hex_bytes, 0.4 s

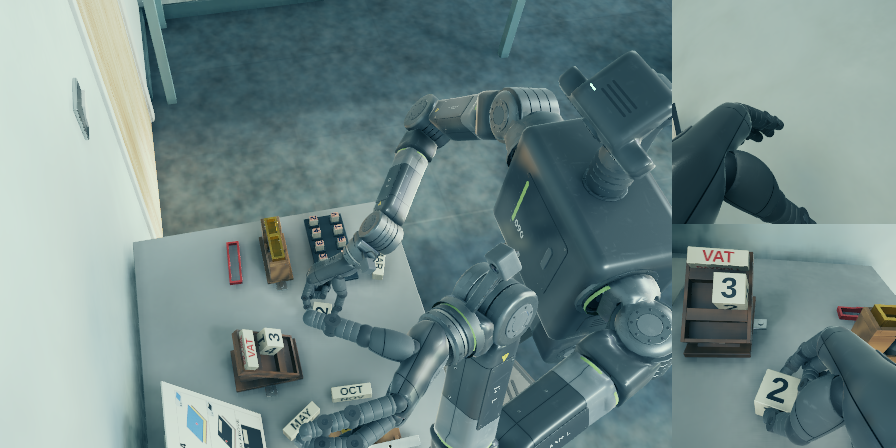R 11 1318 676, -7 86 -50, -99 0 13, 21, tips 15 21 124, 15 71 125, 7 44 69, -10 40 61, -21 40 55. L -1 603 243, -99 -11 1, 1 8 100, 96, tips 15 12 123, 21 -106 124, 4 -106 125, -13 -107 122, -28 -104 102. Base. Camera 1354, 3 82 56, 100 -3 0

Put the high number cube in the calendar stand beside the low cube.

89180970B7E38037DEEEC8008008008008008008008017D58018067D87FC80E7E2800800800800800800000800800800800800800800800800800800800800800800800800800
